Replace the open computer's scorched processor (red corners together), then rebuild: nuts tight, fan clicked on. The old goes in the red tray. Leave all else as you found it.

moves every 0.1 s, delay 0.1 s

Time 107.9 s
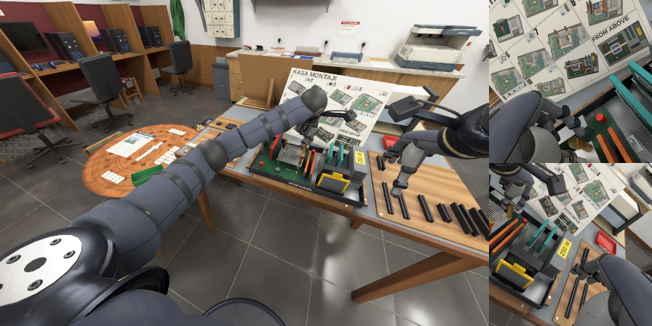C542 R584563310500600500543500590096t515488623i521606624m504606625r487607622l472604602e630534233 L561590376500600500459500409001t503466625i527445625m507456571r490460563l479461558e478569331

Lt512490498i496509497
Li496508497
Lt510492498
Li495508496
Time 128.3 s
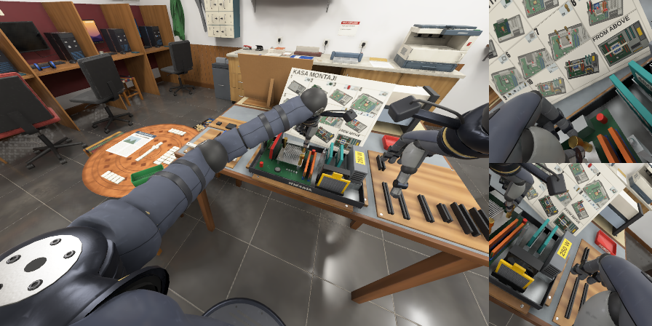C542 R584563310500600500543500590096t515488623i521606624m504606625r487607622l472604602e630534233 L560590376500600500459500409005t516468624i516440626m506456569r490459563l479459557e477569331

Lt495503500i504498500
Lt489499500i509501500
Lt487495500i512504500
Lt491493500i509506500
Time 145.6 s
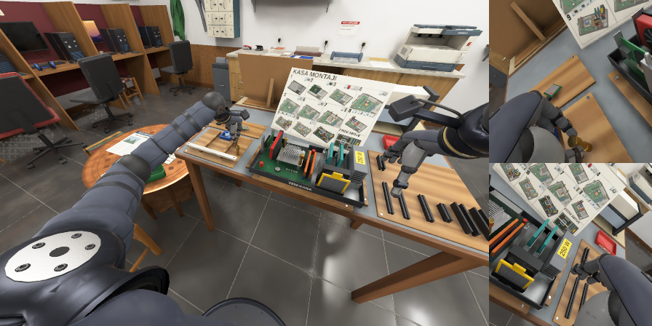C542 R584563310500600500543500590096t515488623i521606624m504606625r487607622l472604602e630534233 L491599397501600501458501409004t515467624i516440625m507455563r490458556l478458551e422578326

Lt500503500i500497500
L500500500t500504500i500496500
Lt500505500i499495500m500501505r500500503l500501501
Lm500501504r500501504l501503503
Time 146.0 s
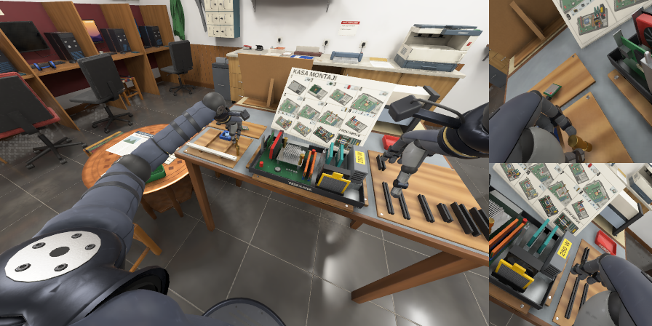C542 R584563310500600500543500590096t515488623i521606624m504606625r487607622l472604602e630534233 L491600397501600500459501409010t515470624i516436625m507455563r490458556l478458551e422578326

Lm500501508r500500505l501502505
Lt500501500m500500505r500500504l500501503
Lr500500504l500500502
Lm500500502r500500502l500500502
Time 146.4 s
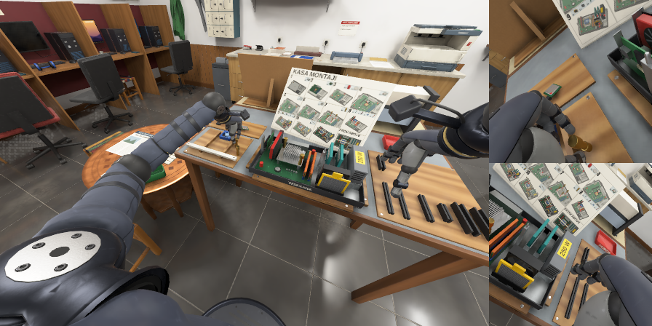C542 R584563310500600500543500590096t515488623i521606624m504606625r487607622l472604602e630534233 L491599397501600500459501409013t515473624i515433626m507456571r490458562l478461556e422578326

L500499500m500500502r500500502
L500494500
L500489500m499500502r500501501l500500502
L500486500m499500502r500501501
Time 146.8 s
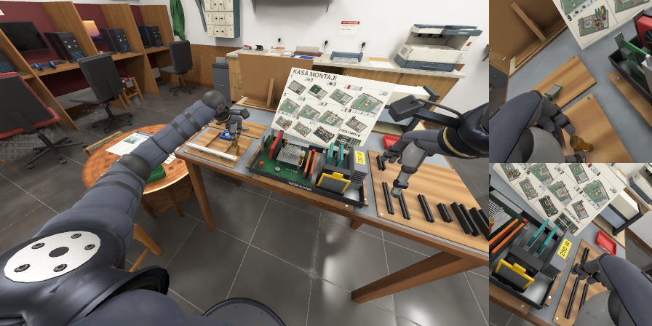C542 R584563310500600500543500590096t515488623i521606624m504606625r487607622l472604602e630534233 L491598397501600500459501409014t515473624i515433626m507457572r490458564l478461558e422578326

L501486499
L500492499r500501501l501500501
L500497500
hold
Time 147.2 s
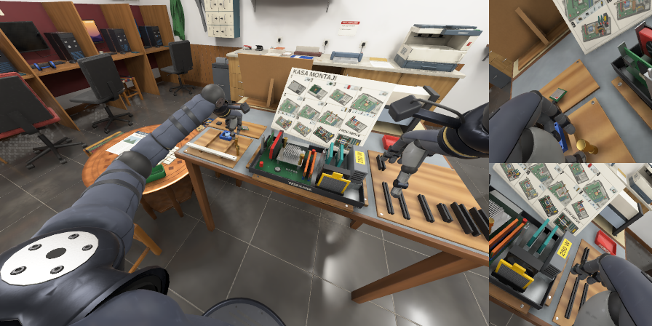C542 R584563310500600500543500590096t515488623i521606624m504606625r487607622l472604602e630534233 L491594397501600500459501409013t515473624i515433626m506457574r490459565l479461559e423576327

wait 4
L501501500
hold
L500500500
hold
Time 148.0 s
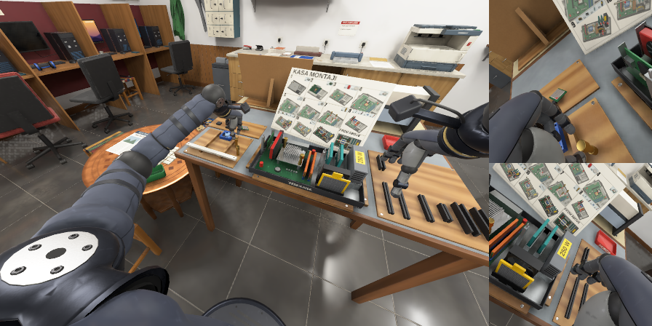C542 R584563310500600500543500590096t515488623i521606624m504606625r487607622l472604602e630534233 L491594397501600500458501409013t515473624i515433626m506457574r490460566l479461560e423576327

hold
L504487499
L511474498500499500500
L525468494500496500500
L538471490500494500500
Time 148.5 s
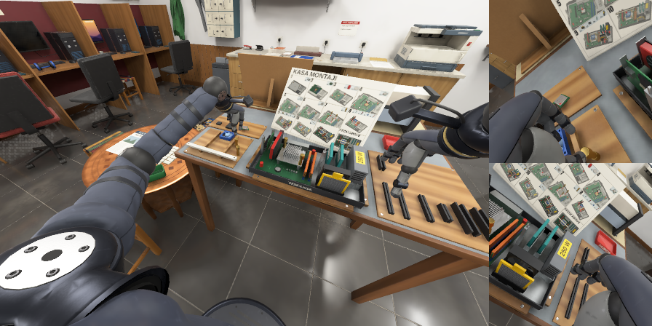C542 R584563310500600500543500590096t515488623i521606624m504606625r487607622l472604602e630534233 L497585396502600500461501408013t515473624i515433626m506457574r490460566l479461560e429573330

L547477488500493501500
L551485487500493501500
L553493487500492501500
L553499487500492500500
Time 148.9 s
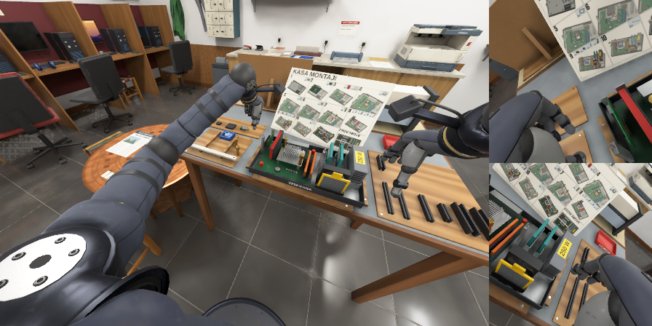C542 R584563310500600500543500590096t515488623i521606624m504606625r487607622l472604602e630534233 L515578391501600500469501405013t515473624i515433626m506457574r490460566l479461560e442570334

L553504487500492500500
L550509487500493500500e543495498
L541517489500494501500
L528521493501496500500
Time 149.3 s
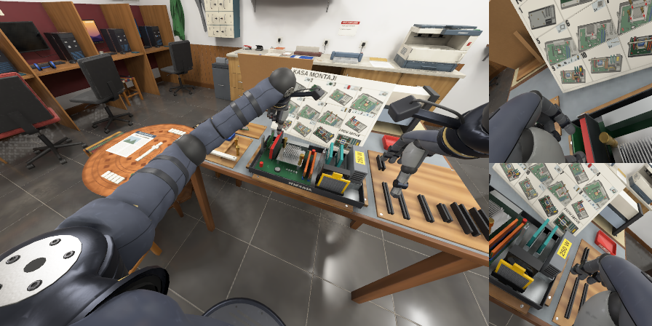C542 R584563310500600500543500590096t515488623i521606624m504606625r487607622l472604602e630534233 L537581386500600500480500402013t515473624i515433626m506457574r490460566l479461560e462568335

L514523496
L504519499
L500511500500500500500
L499504500
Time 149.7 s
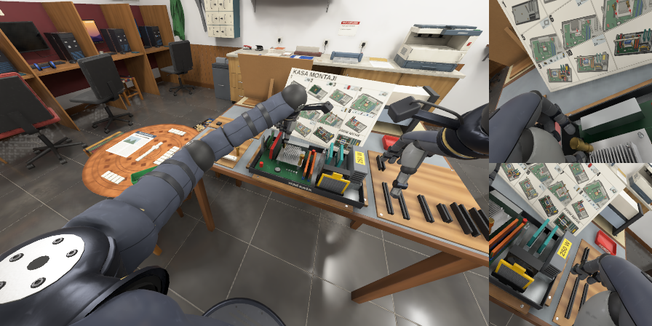C542 R584564310500600500543500590096t515488623i521606624m504606625r487607622l472604602e630534233 L543590384500600501483501401013t515473624i515433626m506457574r490460566l479461560e468571333

hold
hold
Lt500496500i500505500
Lt500495500
Lt500495500i500506500
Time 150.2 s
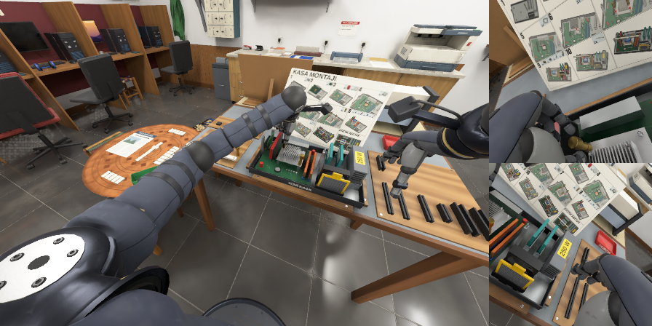C542 R584564310500600500543500590096t515488623i521606624m504606625r487607622l472604602e630534233 L542590384500600501483501401013t515473624i515433626m506457574r490460566l479461560e468572333

Lt500496500i501506500
Lt500496500i501506500
Lt500496500i501506500
Lt500497499i500504498
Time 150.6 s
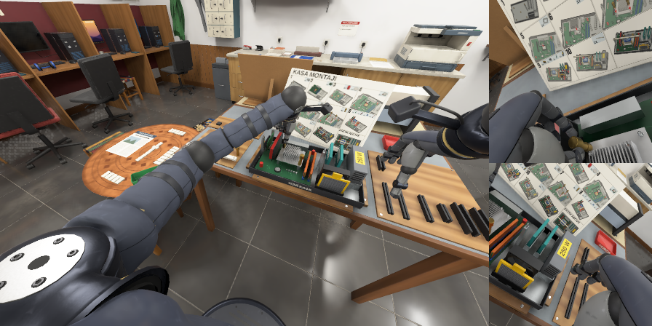C542 R584564310500600500543500590096t515488623i521606624m504606625r487607622l472604602e630534233 L542590384500600501483501401005t515468625i516440626m506457574r490460566l479461560e468572333

Lt501493498i501508497m500500498r500500498l500500498
L500500500t501489496i502512495m501500497r500500497
Ll501500497
Lt501488496i502512496m500500497r500500497
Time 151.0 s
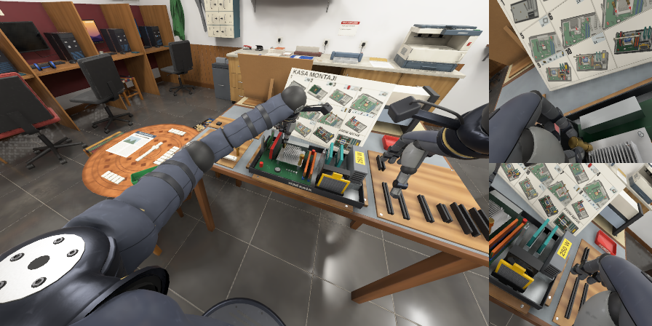C542 R584564310500600500543500590096t515488623i521606624m504606625r487607622l472604602e630534233 L542590384500600501483500401003t515467624i516441626m506456573r490460564l479461558e468572333

Lm500500497r500500497l501499497
Lm500500497
Lm500500497r500500497l500500498
Lm500500497l500500498
Lm500500497r500499497l500500498
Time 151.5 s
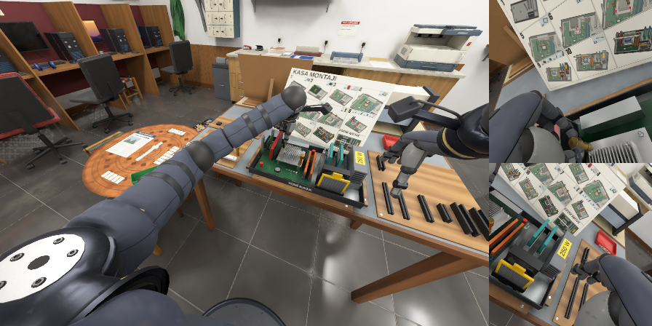C542 R584564310500600500543500590096t515488623i521606624m504606625r487607622l472604602e630534233 L542590384500600501483501401003t515467624i516441625m507456568r491460560l479460555e468572333

hold
Lm500500497r499499498l500499498
hold
hold
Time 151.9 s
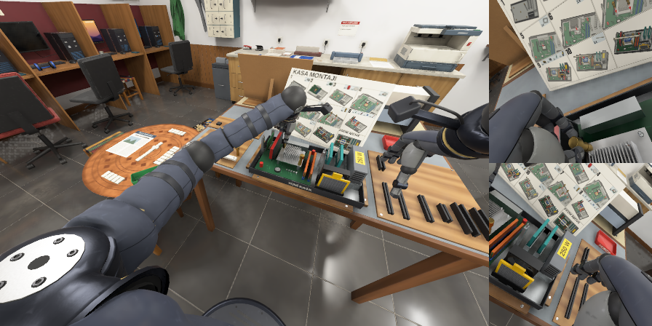C542 R584564310500600500543500590096t515488623i521606624m504606625r487607622l472604602e630534233 L542590384500600501483501401003t515467624i516441625m507456565r490459557l479460552e468572333

Lm500499499r500498499l500499499
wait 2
Lt501494498i501506498m500501502r500501501l500501501
Lt500504500i500496500m500501503r500502503l500501502
Lt498505500i501495500m500501503l501501503
Lt494503500i505497500m500500503r500501503
Lt490498500i509501500l501500502
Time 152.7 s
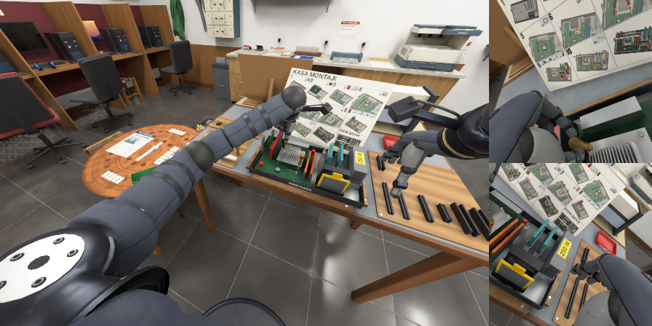C542 R584564310500600500543500590096t515488623i521606624m504606625r487607622l472604602e630534233 L542590385500600501483501401007t515470624i516439625m507456566r490459558l478460553e468572333

Lt489494500i511505500m500500502r500500502
Lt493493500i508506500l500500501
Lt499492500i501508499m500500501l500500501
Lt507490499i496511497m500500501r500500501
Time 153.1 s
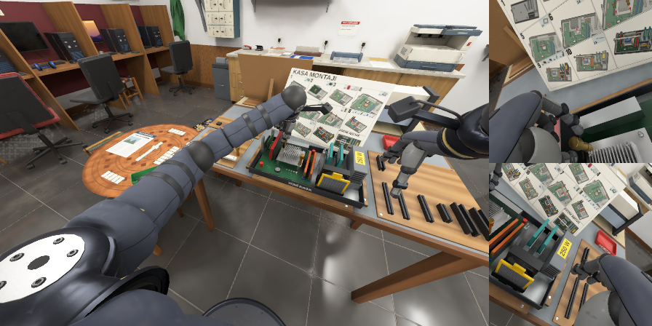C542 R584564310500600500543500590096t515488623i521606624m504606625r487607622l472604602e630534233 L542590385500600501483501401002t503466624i528441626m507456568r490459561l479460555e468572333

Lt510488498i493513496
Lt511493499i495508498m500500501l500500501
Lr500500501
Lt510493498m500500501
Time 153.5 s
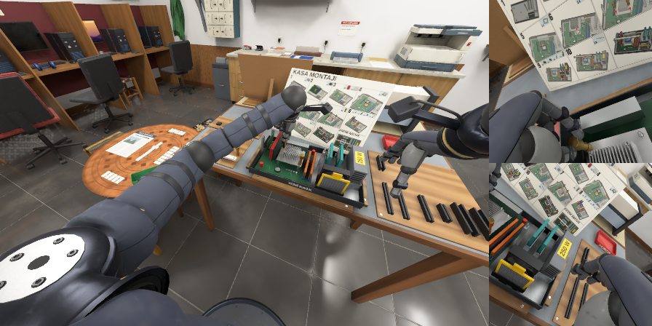C542 R584564310500600500543500590096t515488623i521606624m504606625r487607622l472604602e630534233 L542590384500600501483501401000t506462624i525446625m507456569r490459562l478460555e468572333

Lt510492497i496508496
Lt511491496
Lt511490496i495509495
hold
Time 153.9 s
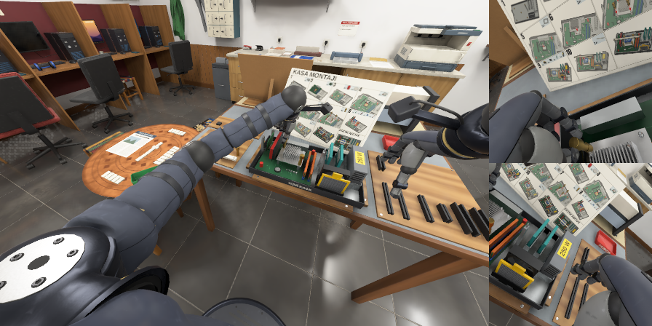C542 R584564310500600500543500590096t515488623i521606624m504606625r487607622l472604602e630534233 L542590385500600501483501401000t508465624i522444626m507456570r490459562l478460556e468572333

Lt509487496i497511496
Lt508487496
Lt504501500i498499500
Lt502504500i499496500
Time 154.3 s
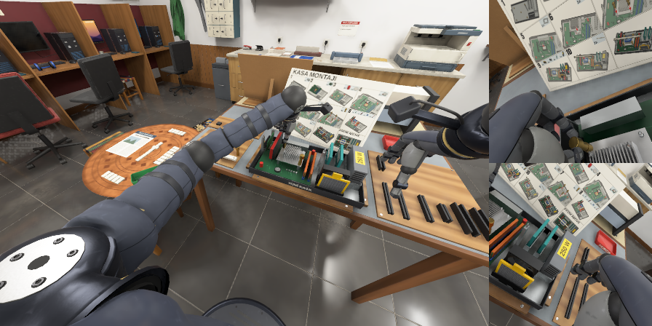C542 R584564310500600500543500590096t515488623i521606624m504606625r487607622l472604602e630534233 L542590385500600501483501401003t514467624i516441626m507456570r490459562l478460556e468572333

Lt501504500i500495500
Lt497503500i503497500
Lt491500500i508500500
Lt487496500i511504500
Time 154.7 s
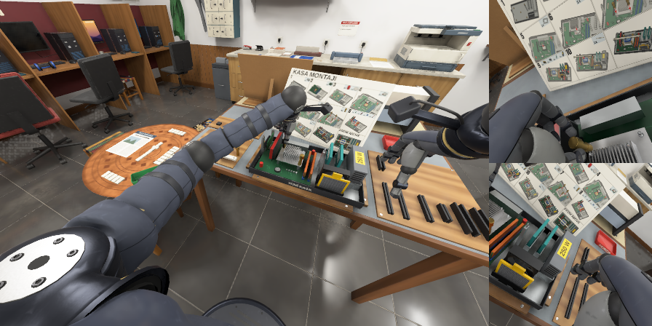C542 R584564310500600500543500590096t515488623i521606624m504606625r487607622l472604602e630534233 L542590384500600501483501401009t516471624i516437626m507456570r490459562l478460556e468572333

Lt489493500i511506500
Lt496492499i505507499
Lt504490499i498510498
Lt509488498i493512496
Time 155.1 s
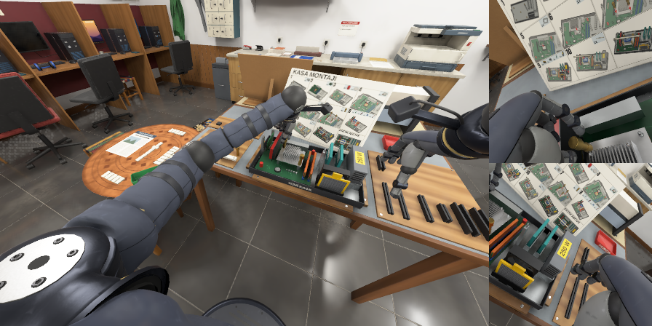C542 R584564310500600500543500590096t515488623i521606624m504606625r487607622l472604602e630534233 L542590384500600501483501401001t503465624i529443626m507456570r490459562l478460556e468572333

Lt511492499i494509497
hold
Lt511493498i497507497
Li497508497
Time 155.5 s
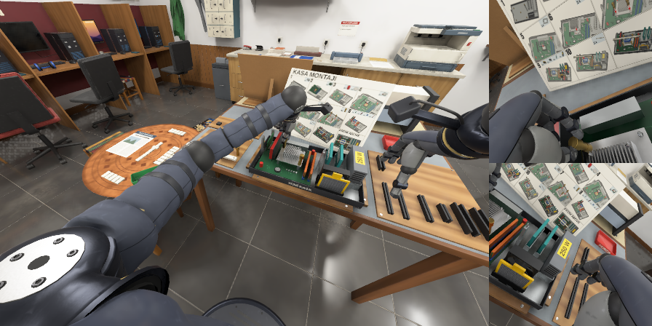C542 R584564310500600500543500590096t515488623i521606624m504606625r487607622l472604602e630534233 L542590384500600501483501401000t506463624i524446625m507456570r490459562l478460556e468572333

Lt511491497i496509496
Li495509496
Lt511489496
Li496511496
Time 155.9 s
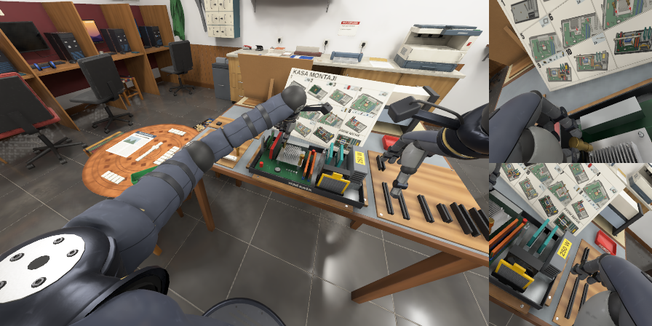C542 R584564310500600500543500590096t515488623i521606624m504606625r487607622l472604602e630534233 L542590385500600501483501401001t509465624i521443626m507456570r490459562l478460556e468572333

hold
Lt504500500i498499500
Lt502503500i500497500
Lt501504499i500495499
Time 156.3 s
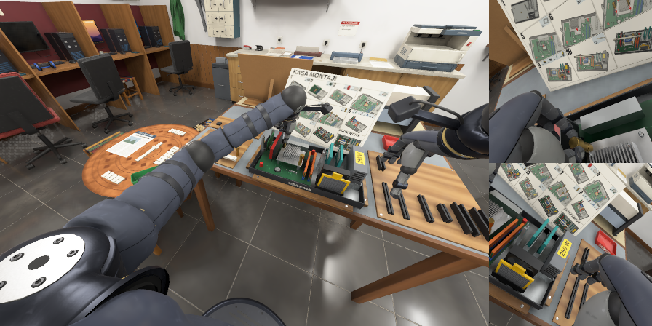C542 R584564310500600500543500590096t515488623i521606624m504606625r487607622l472604602e630534233 L542590385500600501483501401003t516467625i516441626m507456570r490459562l478460556e468572333

Lt498503499i501496499
Lt493501500i506499500
Lt488497500i510503500
Lt488494500i511506500
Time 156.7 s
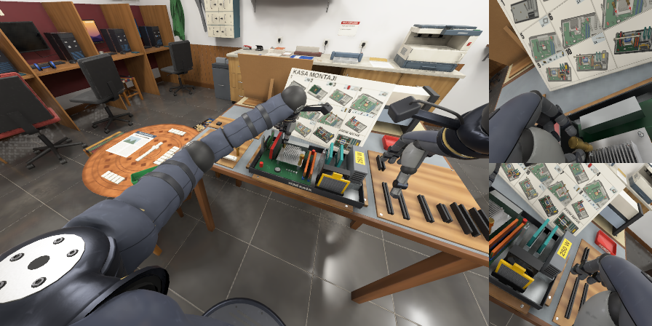C542 R584564310500600500543500590096t515488623i521606624m504606625r487607622l472604602e630534233 L542590384500600501483501401009t514471624i518437625m507456570r490459562l478460556e468572333

Lt493493500i507507500
Lt501491500i500508499
Lt508489499i495511497
Lt510488498i493512496
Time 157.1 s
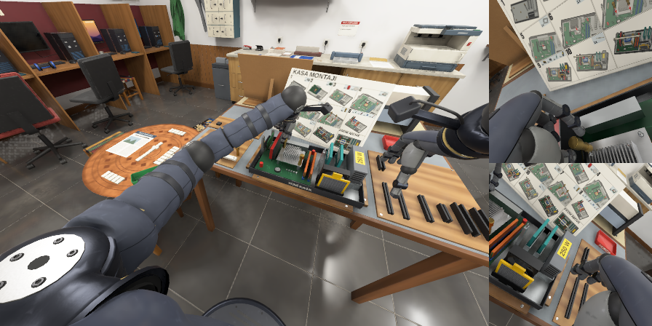C542 R584564310500600500543500590096t515488623i521606624m504606625r487607622l472604602e630534233 L542590385500600501483501401000t503464624i528444625m507456570r490459562l478460556e468572333

Lt511493499i496508498
hold
Lt511493498i497508497
Lt511492497i496508496
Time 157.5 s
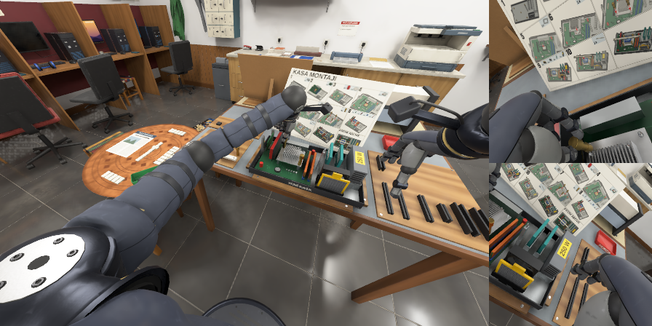C542 R584564310500600500543500590096t515488623i521606624m504606625r487607622l472604602e630534233 L542590385500600501483501401000t506463625i525446626m507456570r490459562l478460556e468572333

Lt511491496i495509495
Lt511489496i495510495
hold
Lt510487496i498511496
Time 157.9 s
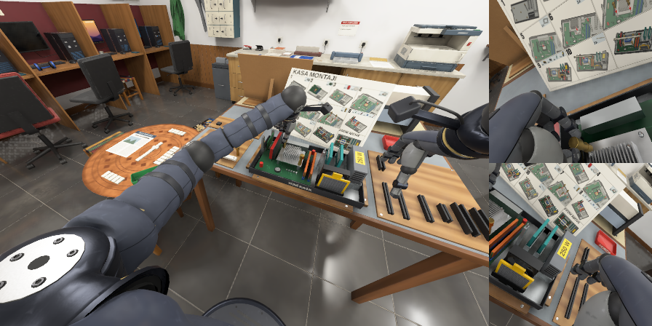C542 R584564310500600500543500590096t515488623i521606624m504606625r487607622l472604602e630534233 L542590385500600501483501401001t510466624i520443626m507456570r490459562l478460556e468572333

hold
Lt503501500i498498500
Lt502504500i499495500
Lt500504500
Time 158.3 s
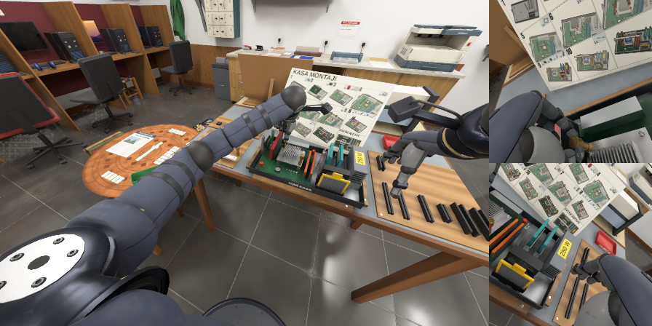C542 R584564310500600500543500590096t515488623i521606624m504606625r487607622l472604602e630534233 L542590385500600501483501401003t515467625i516441626m507456570r490459562l478460556e468572333

Lt496503499i504497499
Lt490499500i509501500
Lt488495500i512505500
Lt490493500i509507500
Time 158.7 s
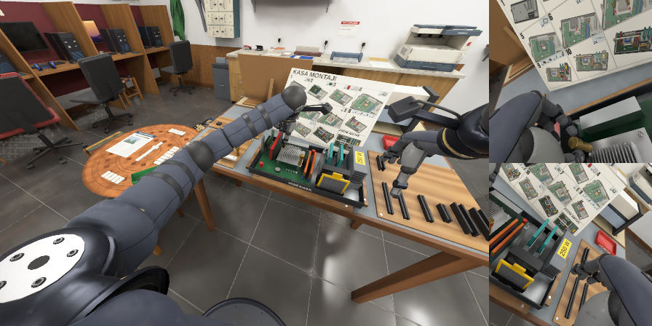C542 R584564310500600500543500590096t515488623i521606624m504606625r487607622l472604602e630534233 L542590384500600501483501401009t512471624i520437625m507456570r490459562l478460556e468572333

Lt498492499i503508499
Lt505490499i496510498
Lt510488498i494512496
Lt511492499i495508497
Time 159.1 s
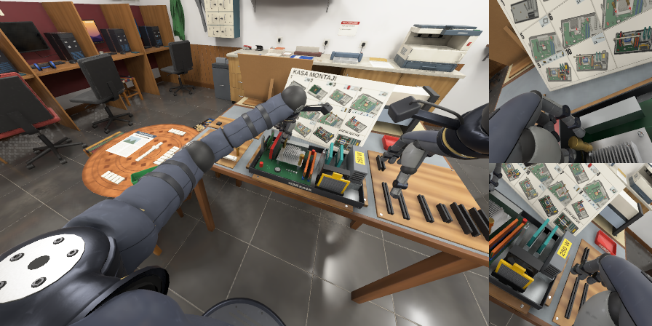C542 R584564310500600500543500590096t515488623i521606624m504606625r487607622l472604602e630534233 L542590385500600501483501401000t504463624i527446625m507456570r490459562l478460556e468572333

hold
Lt510493498i496507497
Lt511492497i496508496
Lt511491497i495509496
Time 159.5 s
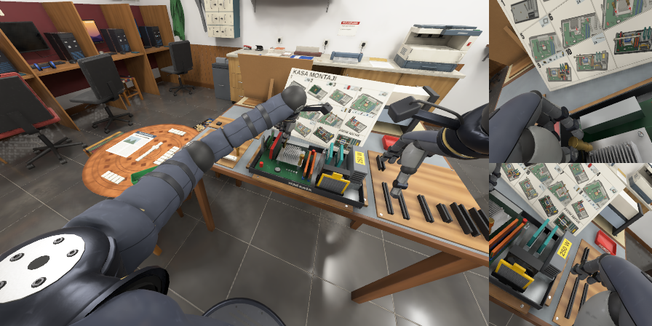C542 R584564310500600500543500590096t515488623i521606624m504606625r487607622l472604602e630534233 L542590384500600501483501401000t507463625i524445625m507456570r490459562l478460556e468572333

hold
Lt510488496i496510496
Li497511496
Lt509487496
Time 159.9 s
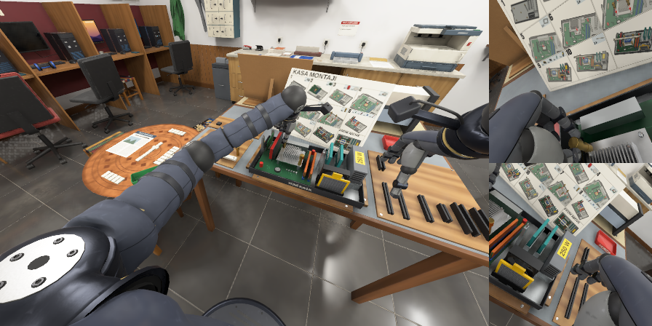C542 R584564310500600500543500590096t515488623i521606624m504606625r487607622l472604602e630534233 L542590385500600501483501401002t511466625i519443626m507456570r490459562l478460556e468572333

Lt504500500i498499500
Lt502503500i499496500
Lt501504499i500495499
Lt497503499i502497499
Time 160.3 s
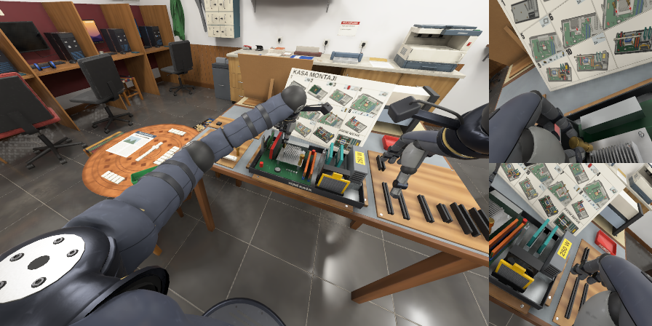C542 R584564310500600500543500590096t515488623i521606624m504606625r487607622l472604602e630534233 L542590385500600501483501401005t516468625i515440626m507456570r490459562l478460556e468572333

Lt492501500i507499500
Lt488497500i511503501
Lt488494500i511506500
Lt494492499i506507499
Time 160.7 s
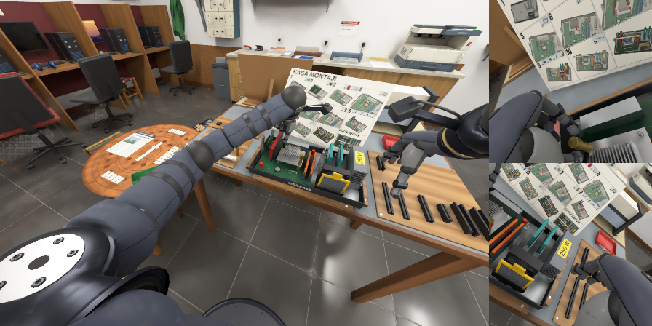C542 R584564310500600500543500590096t515488623i521606624m504606625r487607622l472604602e630534233 L542590385500600501483501401008t509470624i522438626m507456570r490459562l478460556e468572333

Lt503490499i499509498
Lt509488499i494512497
Lt510489498i494512496
Lt511493499i496508497
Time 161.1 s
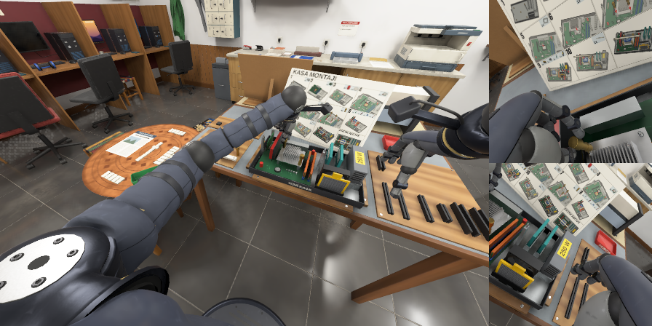C542 R584564310500600500543500590096t515488623i521606624m504606625r487607622l472604602e630534233 L542590384500600501483501401000t505462624i526446625m507456570r490459562l478460556e468572333

Li496507497
Lt511493498
Lt511492497i495508496
Lt511491497
